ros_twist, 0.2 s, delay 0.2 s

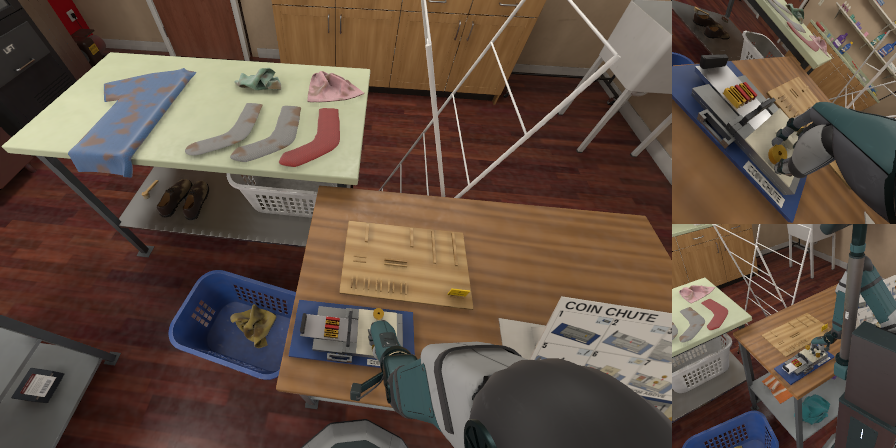R 60 404 70, 0 0 -100, 4 100 0, 7, tips 3 30 124, 25 59 126, 7 45 71. Base. Head 85 55. Camera -53 245 826, 5 57 -82, 100 -9 0

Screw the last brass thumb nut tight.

twist: {linear: {x: 0.000, y: 0.000, z: 0.000}, angular: {x: 0.00, y: 0.00, z: 0.00}}
gripper: {position: 0.000}
thumb: {thumb_x: 0.006, thumb_y: 0.005, thumb_z: 0.000}
index: {index_x: -0.008, index_y: 0.006, index_z: 0.005}
middle: {middle_x: 0.000, middle_y: 0.000, middle_z: 0.000}
cmd_vel: {linear: {x: 0.000, y: 0.000}, angular: {z: 0.00}}
head: {pan: 0.00, tilt: 0.00}
